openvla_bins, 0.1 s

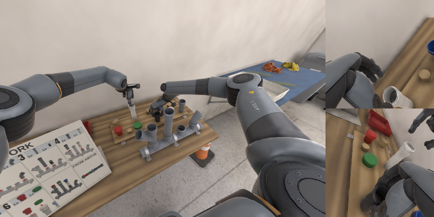R -36 44 769, 0 75 66, -100 -3 3, 33, tips 17 22 123, 26 71 124, 6 72 124, -13 40 65. L -207 -54 712, -1 75 66, 15 65 -74, 56, tips 17 -11 124, 27 -83 125, 6 -83 125, -13 -40 66. Base. Head -19 41. Camera 612, 0 -75 -66

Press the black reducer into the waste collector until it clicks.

128 128 128 128 128 128 45 128 129 128 128 125 127 128 125 127 128 128 127 128 128 128 128 128 128 148 128 128 128 128 128 128 128 128 128 128 128 128 128 128 128 128 128
